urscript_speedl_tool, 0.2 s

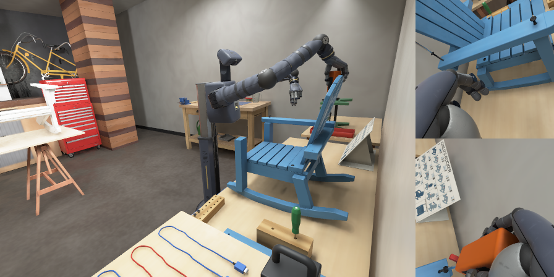R 651 88 1098, -1 100 -1, 99 1 13, 37, tips 18 20 124, 20 71 125, 4 73 126, -13 65 122, -28 67 109. L 580 232 1433, 0 100 0, 18 0 98, 74, tips 15 -2 125, 24 -91 126, 7 -91 126, -10 -40 65, -21 -39 60. Base. Camera 664, -2 30 95, 100 7 0

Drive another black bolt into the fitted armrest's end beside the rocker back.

speedl(in_tool([-0.003, -0.002, 0.013, 0.00, 0.00, 0.00]), a=5) # right
rq_move(196) # right
set_thumb([0.006, 0.000, 0.000]) # right
set_index([0.000, 0.000, 0.000]) # right
set_middle([0.000, 0.000, 0.000]) # right
set_ring([0.000, 0.000, 0.000]) # right
set_little([0.000, 0.000, 0.000]) # right
speedl(in_tool([0.000, 0.000, 0.000, 0.00, 0.00, 0.00]), a=5) # left
rq_move(59) # left
set_thumb([0.000, 0.000, 0.000]) # left
set_index([0.000, 0.000, 0.000]) # left
set_middle([0.000, 0.000, 0.000]) # left
set_ring([0.000, 0.000, 0.000]) # left
set_little([0.000, 0.000, 0.000]) # left
set_base([0.000, 0.000, 0.00])
